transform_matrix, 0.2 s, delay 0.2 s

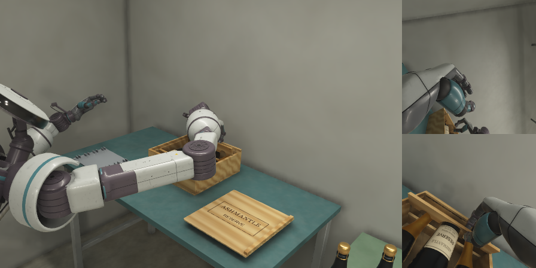R 1006 -376 152, 17 -5 -98, 95 -26 18, 2, tips 21 46 153, 29 69 154, 6 69 154. L 860 221 311, -4 -92 38, -98 -3 -18, 20, tips 21 -38 153, 30 -78 155, 6 -78 154. Base. Camera -660 -1019 930, 85 37 -38, 41 -91 4
right matrix: 0.267 0.948 0.171 1.006 0.964 -0.263 -0.048 -0.376 -0.001 0.177 -0.984 0.152; gripper: 0.002; thumb: 0.021 0.046 0.153; index: 0.029 0.069 0.154; middle: 0.006 0.069 0.154
left matrix: -0.183 -0.982 -0.040 0.860 0.384 -0.034 -0.923 0.221 0.905 -0.184 0.384 0.311; gripper: 0.020; thumb: 0.021 -0.038 0.153; index: 0.030 -0.078 0.155; middle: 0.006 -0.078 0.154
base: 0.000 0.000 0.000

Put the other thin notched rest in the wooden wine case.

right matrix: 0.271 0.962 0.029 1.014 0.963 -0.271 -0.005 -0.379 0.003 0.030 -1.000 0.150; gripper: 0.000; thumb: 0.022 0.064 0.147; index: 0.029 0.058 0.150; middle: 0.006 0.062 0.151
left matrix: -0.183 -0.982 -0.040 0.861 0.384 -0.034 -0.923 0.221 0.905 -0.184 0.383 0.311; middle: 0.006 -0.077 0.154
